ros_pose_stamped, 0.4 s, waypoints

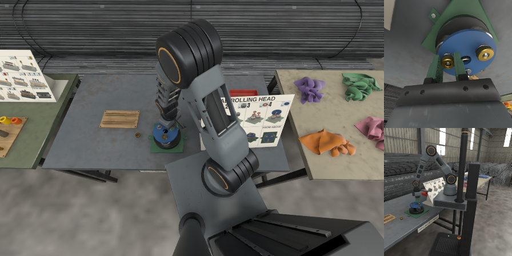R 380 114 116, 0 0 -100, -56 83 0, 26. Base. Head -20 63. Camera 0 145 800, 43 -16 -89, -34 -94 0
pose: {position: {x: 0.3795, y: 0.1141, z: 0.1160}, orientation: {x: -0.291, y: 0.957, z: 0.002, w: 0.001}}
gripper: {position: 0.0257}
base: {forward: 0.0000, left: 0.0000, turn_left: 0.000}
head: {pan: -0.351, tilt: 1.095}

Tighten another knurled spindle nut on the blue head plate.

pose: {position: {x: 0.3784, y: 0.1135, z: 0.1161}, orientation: {x: -0.278, y: 0.961, z: 0.003, w: -0.002}}
gripper: {position: 0.0407}
base: {forward: -0.0001, left: 0.0000, turn_left: 0.000}
head: {pan: -0.350, tilt: 1.092}
